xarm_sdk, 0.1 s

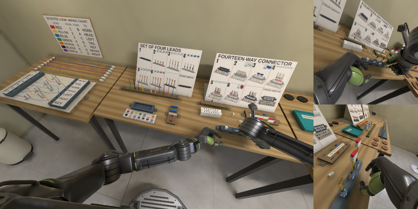R 438 -442 846, 35 -10 -93, -18 -98 4, 23, tips 18 22 117, 15 76 121, 6 43 74, -10 40 66, -21 39 59. L 403 -268 857, -4 -93 -38, -100 5 0, 7, tips 15 -31 124, 15 -63 125, 7 -43 74, -10 -41 65, -21 -39 60. Base. Head 6 49. Camera 100 5 1427, 66 7 -75, 10 -99 0
right.set_servo_cartesian([437.8, -442.0, 845.8, 177.7, -21.0, -9.6])
right.set_gripper_position(205)
right.move_thumb(18.1, 21.7, 116.5)
right.move_index(15.0, 76.2, 120.7)
right.move_middle(6.5, 43.5, 74.4)
right.move_ring(-9.9, 40.0, 65.8)
right.move_little(-21.0, 39.0, 59.5)
left.set_servo_cartesian([402.6, -268.3, 856.5, 179.6, -67.8, -92.3])
left.set_gripper_position(61)
left.move_thumb(14.8, -31.0, 124.4)
left.move_index(15.5, -62.7, 125.5)
left.move_middle(6.6, -43.2, 74.1)
left.move_ring(-9.7, -40.7, 65.5)
left.move_little(-21.5, -38.8, 59.6)
base.move(0.0, 0.0, 0.0)
head.move(6.0, 48.7)

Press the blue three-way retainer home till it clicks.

right.set_servo_cartesian([437.8, -442.1, 845.7, 177.7, -21.0, -9.6])
right.set_gripper_position(577)
right.move_thumb(16.1, -9.3, 123.5)
right.move_index(15.0, 102.2, 124.7)
right.move_middle(6.2, 43.5, 73.8)
right.move_ring(-10.0, 39.9, 65.8)
right.move_little(-20.7, 38.8, 59.1)
left.set_servo_cartesian([402.6, -268.2, 856.5, 179.6, -67.9, -92.2])
left.move_thumb(15.5, -31.0, 124.2)
left.move_index(15.3, -62.6, 125.5)
left.move_middle(6.1, -43.2, 73.9)
left.move_ring(-9.7, -40.7, 65.1)
left.move_little(-21.3, -38.8, 59.7)
